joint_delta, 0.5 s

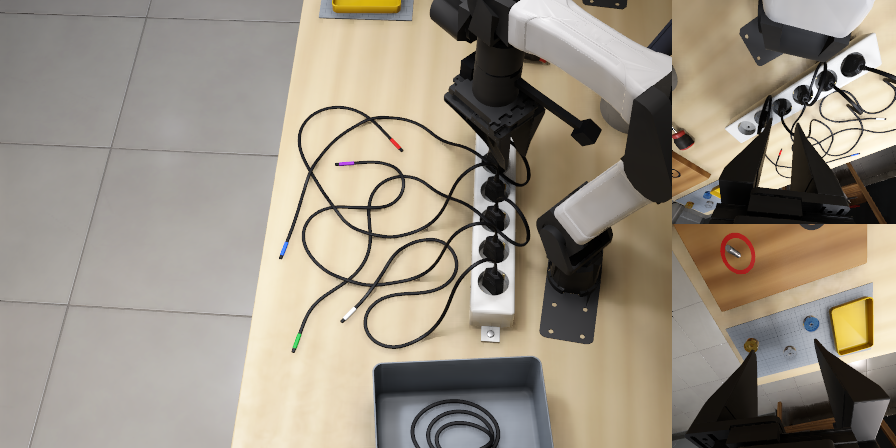R joints 0 28 72 83 89 -1, 398 -296 967, -5 2 -100, -2 100 3, 75. L joints 38 -23 118 84 91 0, 162 224 992, 2 0 -100, 62 78 1, 30. Camera 147 1047 2074, 17 -52 -83, -97 -22 -6

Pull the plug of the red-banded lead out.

L492523589398500494500
